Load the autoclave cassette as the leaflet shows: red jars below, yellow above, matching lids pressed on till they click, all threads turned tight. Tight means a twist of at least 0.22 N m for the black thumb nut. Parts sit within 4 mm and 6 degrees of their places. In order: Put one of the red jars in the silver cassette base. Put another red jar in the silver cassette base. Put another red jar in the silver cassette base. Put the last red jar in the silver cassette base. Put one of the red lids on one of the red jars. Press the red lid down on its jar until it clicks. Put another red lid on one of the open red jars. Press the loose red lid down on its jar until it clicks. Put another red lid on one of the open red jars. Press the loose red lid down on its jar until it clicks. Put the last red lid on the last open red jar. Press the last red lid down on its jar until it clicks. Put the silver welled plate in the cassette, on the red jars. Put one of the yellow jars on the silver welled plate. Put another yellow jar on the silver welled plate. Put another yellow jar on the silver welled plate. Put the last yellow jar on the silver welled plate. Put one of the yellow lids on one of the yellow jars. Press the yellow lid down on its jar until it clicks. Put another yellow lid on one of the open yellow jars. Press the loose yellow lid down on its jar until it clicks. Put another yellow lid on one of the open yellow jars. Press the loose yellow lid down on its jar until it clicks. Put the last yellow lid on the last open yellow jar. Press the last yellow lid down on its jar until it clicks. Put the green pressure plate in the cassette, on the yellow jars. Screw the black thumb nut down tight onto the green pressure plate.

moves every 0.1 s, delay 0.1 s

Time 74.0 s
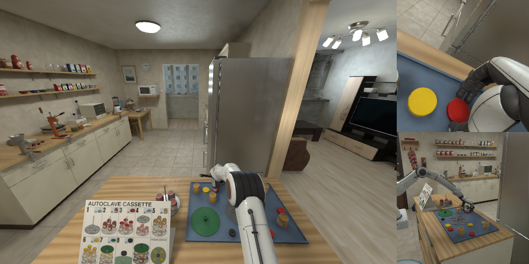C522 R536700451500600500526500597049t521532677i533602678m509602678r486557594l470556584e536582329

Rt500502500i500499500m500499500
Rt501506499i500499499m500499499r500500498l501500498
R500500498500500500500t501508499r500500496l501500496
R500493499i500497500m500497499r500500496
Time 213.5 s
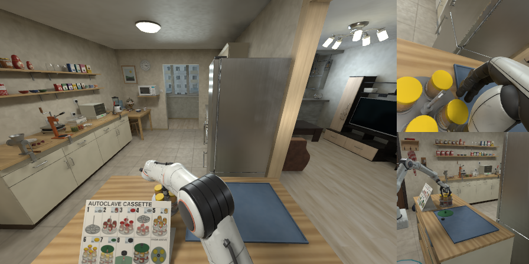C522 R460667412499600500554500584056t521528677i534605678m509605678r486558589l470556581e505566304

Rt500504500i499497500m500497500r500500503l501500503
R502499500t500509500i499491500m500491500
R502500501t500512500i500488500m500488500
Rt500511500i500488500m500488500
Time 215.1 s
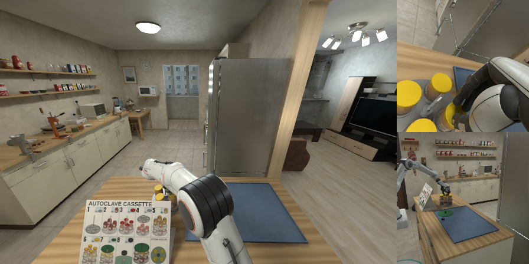C522 R459666414499600501554500584012t520548676i533582678m508582677r486557586l470557578e504567305

Rr500502498l500501498
R502515498
R502509498t502503499i500500499m500501500r500500502l501499501
R503500498t501500500i501503500m501504500r499500505l500500504
R505484498t501497501i501504501m501506501r500499505l501498507
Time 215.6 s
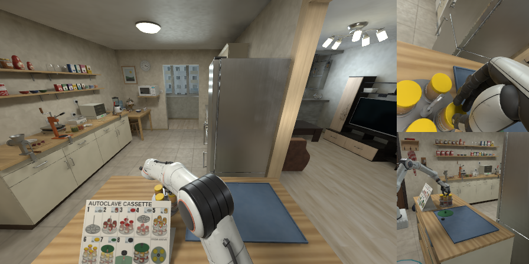C522 R459666413499600501554500584012t520548676i533583678m508582677r486559584l469558576e504567305

R510469496501499499500t500495501i500505501m500505501l500499505
R523469490501496500500t500493500i500507500m500507500r500500503
R535485485501494500500m500505500r500500503l500500502
R542502483501493500500
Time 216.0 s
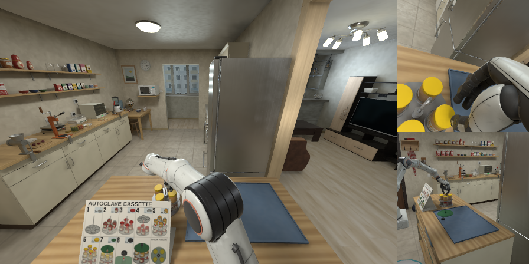C522 R465657411500600501552499585023t521544677i533589678m509589678r486558589l469556582e510561299

R544512481501493499500r500499502l501500502
R544518481501493499500r500499502l501499501
R544521481501493499500
R543522481501493499500r500500501
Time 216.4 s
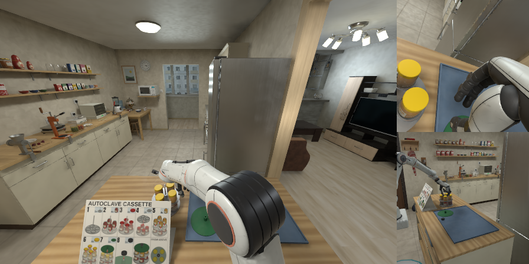C522 R483661404501600503542497591029t521541676i534592678m509592678r486557593l470556584e520553290

R542522482501493499500
R542522483501494500500
R541524483501494500500
R536528485501495499500
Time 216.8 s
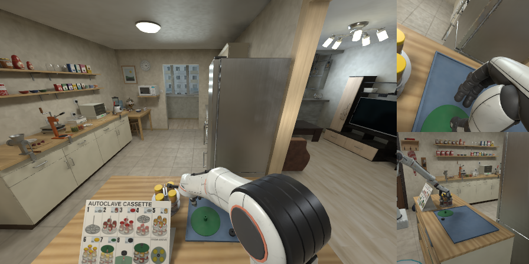C522 R501671397501600505532495595030t521541676i534592678m509592678r486557593l470555585e528549283

R527531488501496499500
R514527493
R505520497
R501509499500500500500
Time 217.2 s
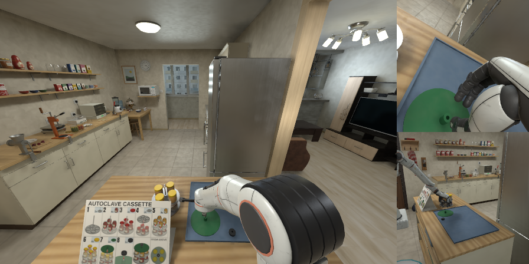C522 R512684392501600506526494596030t521541676i534592678m509592678r486557593l470555585e531549285

R500502499
hold
hold
R501506499
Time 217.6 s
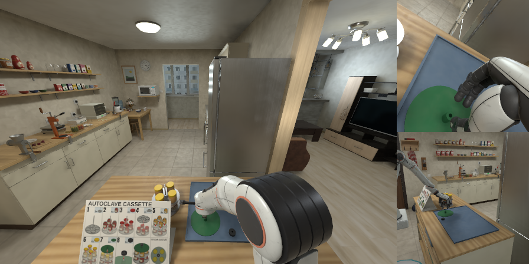C522 R512686392501600506526494596030t521541676i534592678m509592678r486557593l470555585e530550287

R501513499
R500519499
R500520499
R500519499
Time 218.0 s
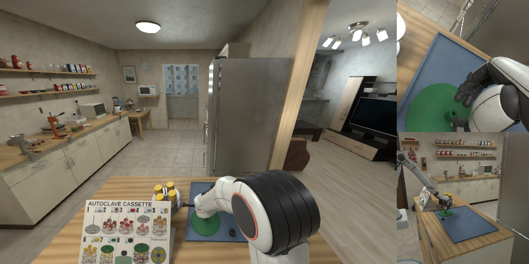C522 R512691392501600506526494596030t521541676i534592678m509592678r486557593l470555585e529552290

R501515499t500502500i500497500m500497500
R501509499t500504500i500495500m500495500
R501504499i500495500m500495500
Rt500503500i500495500m500495500
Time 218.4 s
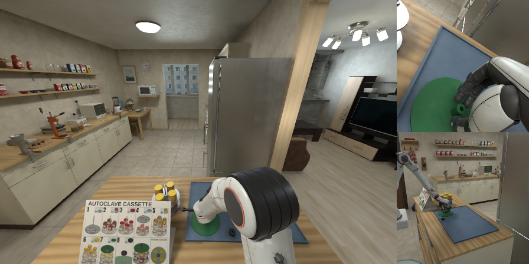C522 R512698392501600506526494596025t521543676i534589678m509589678r486557593l470555585e527554295

Rt500503500i500495500m500495500
Rt500503500i500495500m500495500
Rt500503501i500495500m500499500
Rt500499501i500494500m500501500
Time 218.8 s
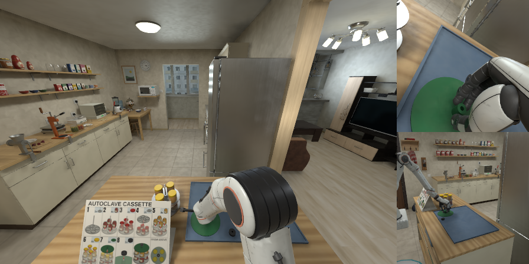C522 R512699392501600506526494596015t521547676i534583678m509583678r486557593l470555585e527554296

Rt500503499i499498499m500497499
R501498499t501511497i499496498m500494498r500500496l500501497
R501492499t501510497i499497498l501501496
R500483499t501511497i499496498r500500496l501501496
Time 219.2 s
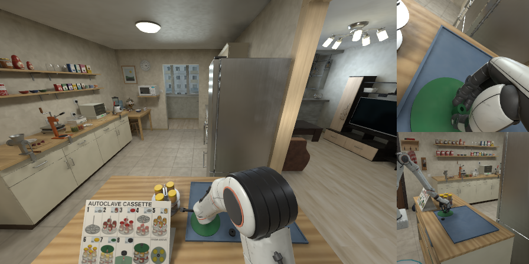C522 R512699392501600506526494596013t521547677i534581678m509582678r486557592l470555584e527554296

R498468500t501512496i499494498m499495498r500500496l501501496
R497455501t502513496i498493498m499493497r499500496
R494448502t502515495i498492497r499501496l500501497
R490449503t502516495i498491497m500492497r500501496l500501497
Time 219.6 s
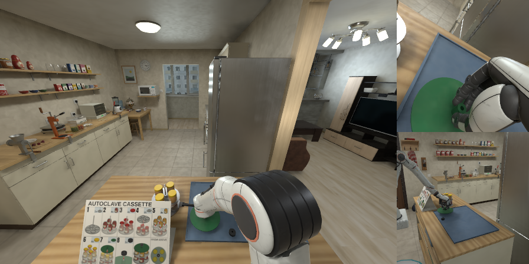C522 R511686392501600506526493596010t521549676i534581678m509582678r486557586l470557578e530550287

R484450506t502517494i498490496m500492496r500501496l500501497
R479452508500499499500r500501496l500501497
R474456510l500501497
R469461512499499500500i498491497r499502498
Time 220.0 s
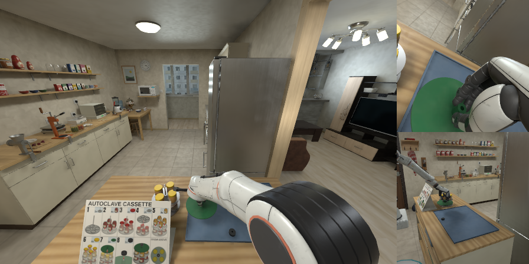C522 R505666394502600507526493596010t521550676i534581678m509581677r486558581l469558574e532547277

R463467515
R459475516500499501500
R457482516
R455486517500498500500
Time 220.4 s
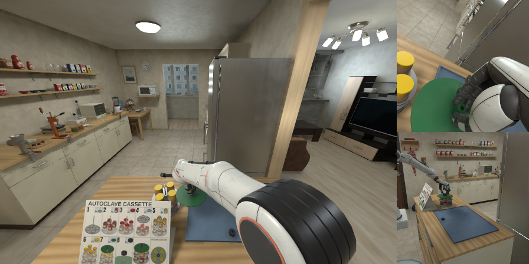C522 R489652400502600505525494597010t521550676i534581678m509581677r485560580l469559572e528548280

R455490517
R454491518501499501500
R454491518
R456491517501499501500
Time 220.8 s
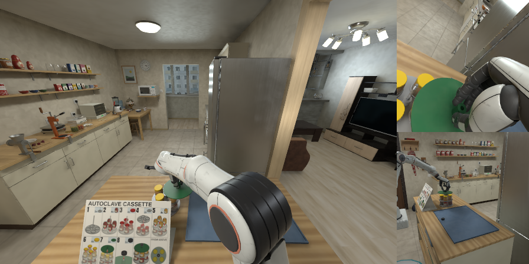C522 R469647408502600505523495597010t521550676i534581678m509581677r485560580l469559572e519553289

R458494516
R463498514501499501500
R477506509
R490509503501499501500
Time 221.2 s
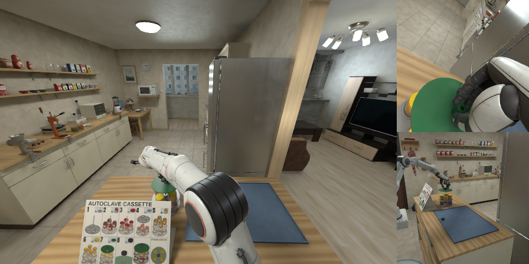C522 R450646416502600505522495597010t521550676i534581678m509581677r485560580l469559572e508562299

R498506500
hold
hold
hold
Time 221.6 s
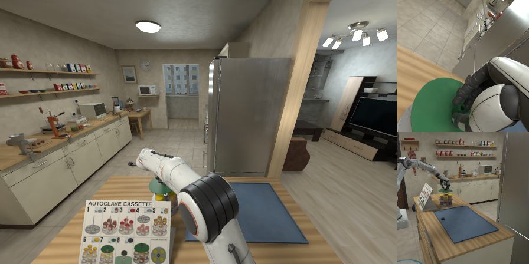C522 R447649417501600505521494598010t521550676i534581678m509581677r485560580l469559572e506564301

R502498499
hold
R502498499
R502498499
hold
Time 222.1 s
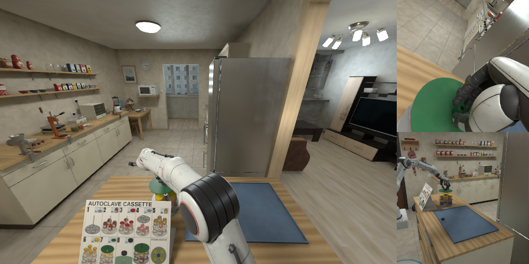C522 R447649417501600506521494598010t521550676i534581678m509581677r485560580l469559572e506564300

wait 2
R501500498501500500500
R500502497502500500500
R500503497502500500500
R501502497502500500500
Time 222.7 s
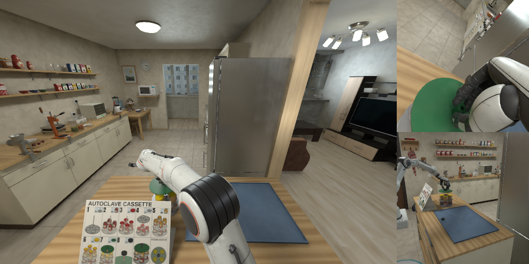C522 R447650417501600507521493597010t521550676i534581678m509581677r485560580l469559572e506563300

R501503498
R501503499501500500500
R501503499
R501503498
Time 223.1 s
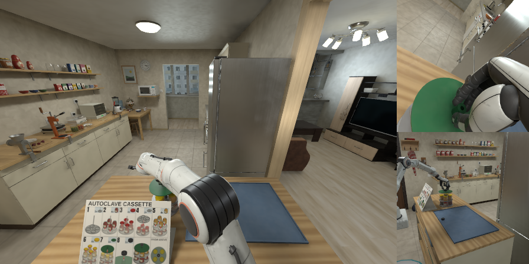C522 R447652417501600509521491597010t521550676i534581678m509581677r485560580l469559572e506563300

R501504498
R501503498
R501501498
hold
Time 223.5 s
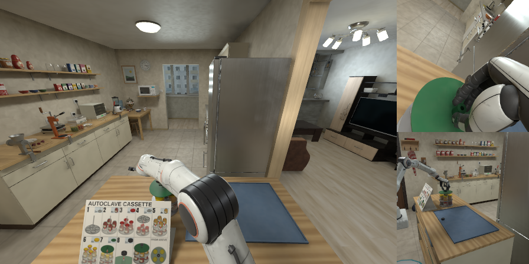C522 R447654417501600509521491597010t521550676i534581678m509581677r485560580l469559572e506564300

hold
hold
R501502498
R501507498
R501512498
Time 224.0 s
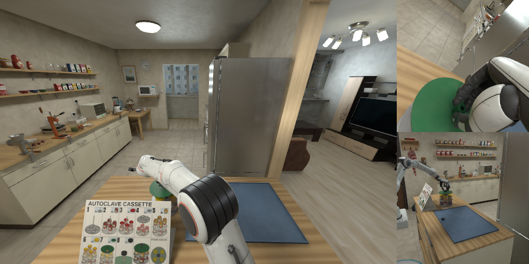C522 R447655417501600509521491597010t521550676i534581678m509581677r485560580l469559572e506564300

R501515498
R501514498
R501512499t502512497i498492497m500494498
R501506498t501504499i499497499m500498499
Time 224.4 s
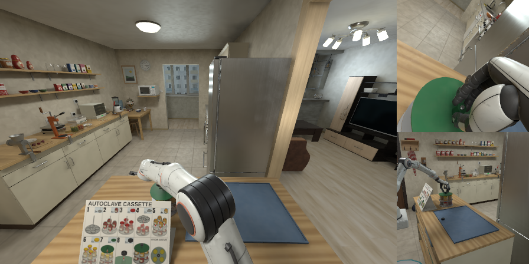C522 R447662417502600509521491597010t521550675i534581678m509581677r485560580l469559572e504565301

R501502498t500499500i500501500m500501500
Ri500501500
Rt500498500i500502500m500501500
Rt500498500i500502500m500502500
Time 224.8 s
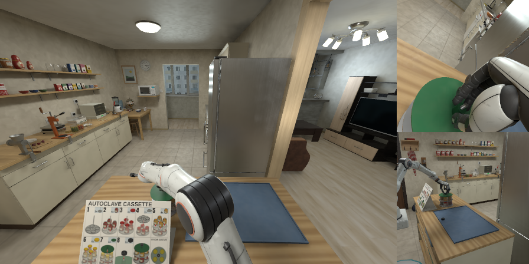C522 R447663417501600509521491597013t521548676i534583678m509583678r485560580l469559572e504566302

Rt500496500i500506500m500506500r500499502l500499502
Ri499506500m500506500r501496504
Rt501498501i499504500r500498508l501498507
Rt501499501l501499504
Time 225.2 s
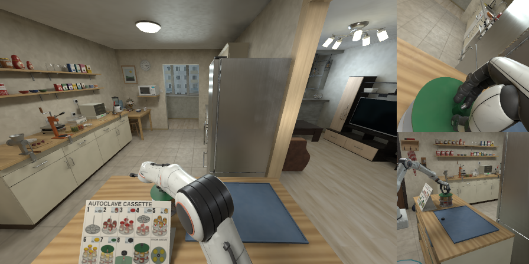C522 R447664417501600509521491597023t521545676i534590678m509589678r486557583l468558575e504566302

R501498499r500500504l502497505
Rt500499500r500500503l501498504
Rr500500503l501498504
Rr500500503l500500503
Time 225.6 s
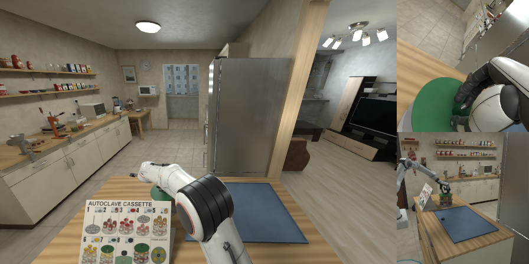C522 R447663417501600509521491597025t521543677i533590678m509590678r486557590l470555581e504566302

Rr500500503
R501494499l500501502
R501486499
R503473501500499500500r500500501
R507460505500497500500
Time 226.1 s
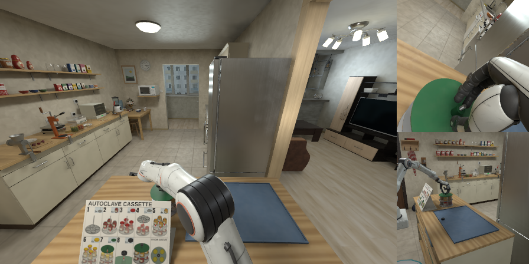C522 R447661417501600509521491597025t521543677i533590678m509590678r486557593l469555585e505565301

R517459514500493500500t500494500i500505500m500505500
R531470523499488500500t500490500i500510500m500510500
R543487526498484500500
R550500520499483501500
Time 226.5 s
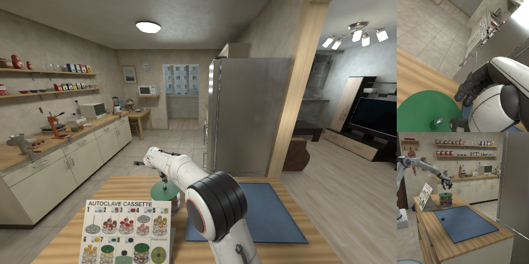C522 R454646423501600509510491599036t521537677i533595678m509595678r486557594l469555585e511561301

R551508509500483501500
R548511499500485501500
R545513492499486501500
R541514487499487500500
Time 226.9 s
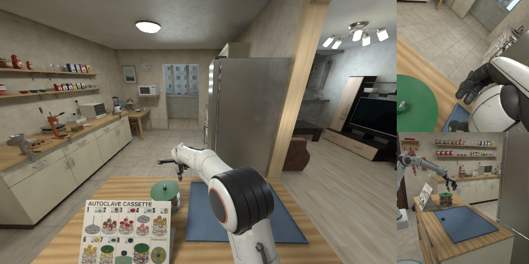C522 R474649428499600507485493599045t521533677i533600678m509600678r486557594l469555585e522557300

R537513484499488500500
R535513482499489500500
R533513480499488500500
R532513478499488500500
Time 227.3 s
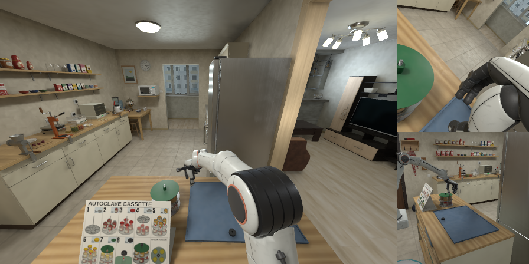C522 R490655422498600506467494594045t521533677i533600678m509600678r486557594l469555585e530554296

R532513477499488500500
R532514475498487500500
R533514473498486500500
R535516469498485499500
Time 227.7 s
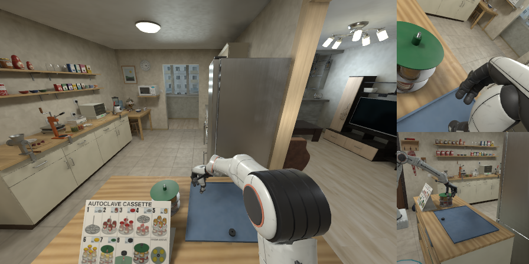C522 R503661412497600505450494586045t521533677i533600678m509600678r486557594l469555585e536552292

R537517465498483499500
R539518463498482499500
R539519463498483499500
R538519462498483499500
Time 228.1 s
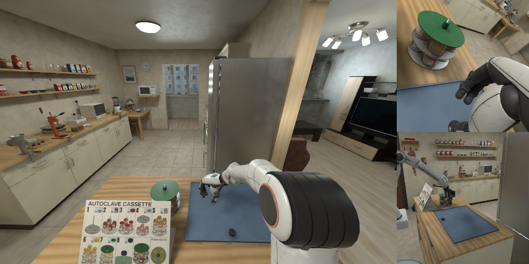C522 R519668398498600504430496572045t521533677i533600678m509600678r486557594l469555585e542550289

R538519462498482499500
R539518464497483499500
R539519465497483499500
R536521468497484498500
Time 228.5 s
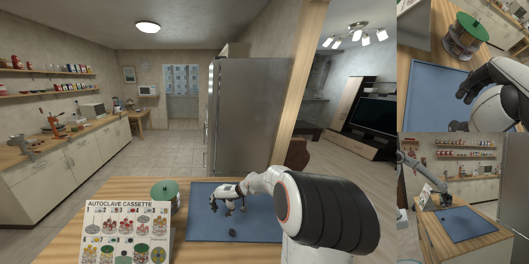C522 R535677382498600504415497552045t521533677i533600678m509600678r486557594l469555585e547551289

R531523474497487498500
R519522484498492499500
R507519493498497499500
R500511498
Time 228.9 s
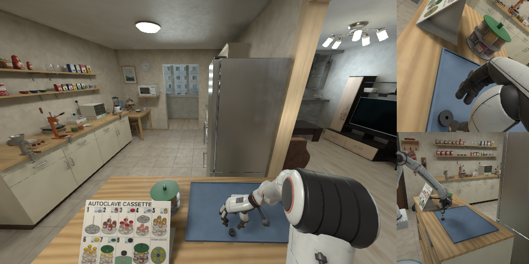C522 R548686372499600503406498535045t521533677i533600678m509600678r486557594l469555585e553553293

R499503499
hold
hold
hold
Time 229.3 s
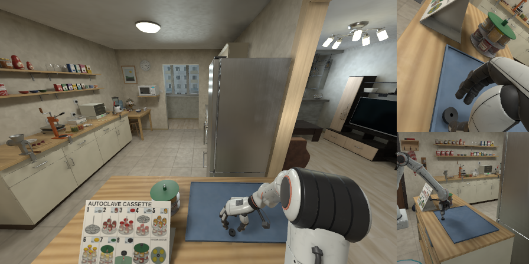C522 R548689371500600501406500535045t521533677i533600678m509600678r486557594l469555585e554554295

hold
R500500499
R499500500
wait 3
R501505499
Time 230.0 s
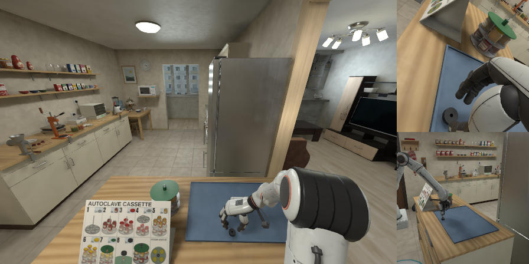C522 R548689372500600501406500535045t521533677i533600678m509600678r486557594l469555585e554554295

R502512499
R502517499
R501518500
R500517499
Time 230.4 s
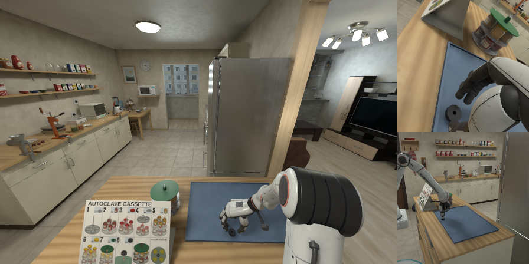C522 R549694372500600501406500535045t521533677i533600678m509600678r486557594l469555585e555556298

R500514499t500504500i500496500m500497500
R500508499t500506500i500494500m500495500
R500503499i500494500m500495500
Rt500504500i500494500m500495500
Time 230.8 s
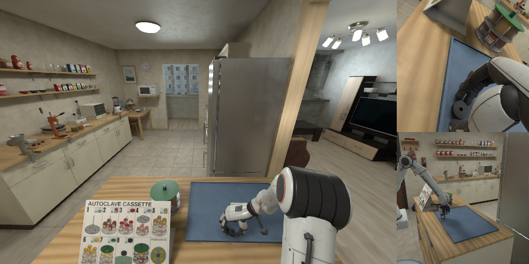C522 R549700372500600501406500535039t521537677i533596678m509597678r486557594l469555585e557559302

Rt500504500i500494500m500495500
Rt500499500i500497500m500495500
Ri500500499m500499500
Rt501507499i500496499m500498499r500500499l501500499
